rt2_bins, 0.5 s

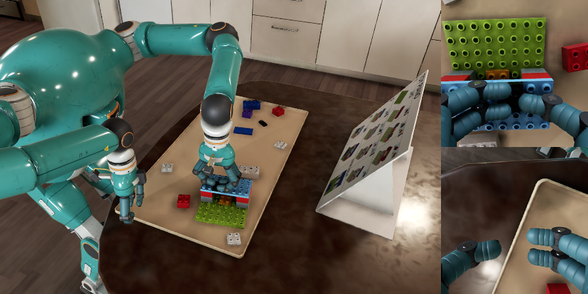R 375 -192 42, 1 -1 -100, -41 91 -1, 24, tips 0 -22 129, 12 20 131, -12 20 130. L 532 -39 59, 0 0 -100, -99 -14 0, 6, tips 0 13 128, 12 -11 129, -12 -10 129. Base. Camera 832 -648 722, -34 71 -62, 90 43 0

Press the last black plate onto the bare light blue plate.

0 128 128 128 128 128 128 205 128 128 128 128 128 128 128 128 128 127 146 139 128 128 137 231 128 129 129 128 127 129 128 126 128 128 128 128
